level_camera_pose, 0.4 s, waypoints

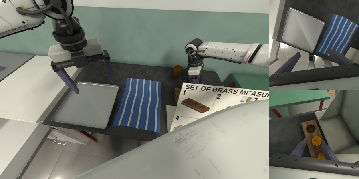R 393 462 374, 42 86 -29, -57 0 -82, 65. L -162 298 259, 0 100 0, 93 0 38, 128. Base. Camera 558, 0 79 62, 100 0 0
R598616344542586471443500418065 L460574315500600500593500538128 B500500500

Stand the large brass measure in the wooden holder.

R590609372550586490480500402081 L459574315
